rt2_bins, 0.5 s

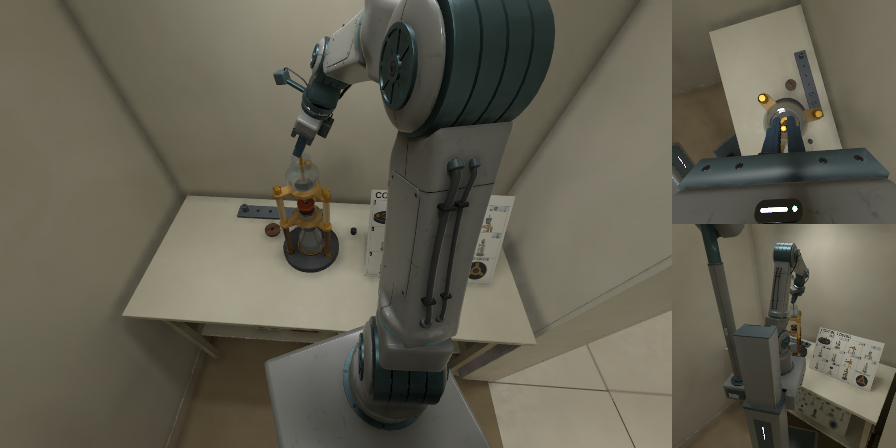R 557 23 437, 23 33 -92, 83 -56 0, 9. Base. Head -19 52. Camera -5 125 861, 58 -21 -79, -33 -94 0

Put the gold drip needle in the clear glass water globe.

0 129 128 119 128 128 128 255 128 128 128 128 128
